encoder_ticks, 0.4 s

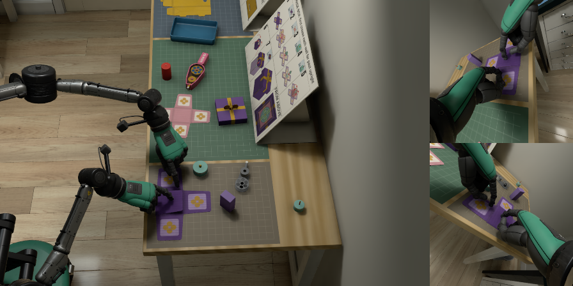R joints 64 5 -66 86 11 -85 65, 576 85 808, 11 1 -99, 99 -1 11, 0, tips 33 78 95, 29 111 121, 5 40 64, -10 38 59, -22 38 55. L joints 70 42 -54 69 91 -64 -46, 638 208 806, 3 -4 -100, -50 86 -5, 0, tips 32 -78 94, 29 -110 121, 6 -40 64, -10 -37 58, -22 -37 55. Torso joints 184. Base. Camera 705 -671 2154, 4 58 -81, 100 -6 1
2781,2109,1300,3031,2172,1078,2791,0,33,78,95,29,111,121,5,40,64,-10,38,59,-22,38,55,2842,2523,1431,2839,3083,1323,1523,0,32,-78,94,29,-110,121,6,-40,64,-10,-37,58,-22,-37,55,184,0,0,2048

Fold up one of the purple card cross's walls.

2792,2102,1316,3024,2196,1063,2775,0,33,78,95,29,109,123,5,40,63,-10,38,59,-22,38,55,2845,2520,1426,2834,3077,1319,1525,0,32,-78,95,28,-105,123,6,-40,65,-10,-37,58,-22,-38,55,184,0,0,2048
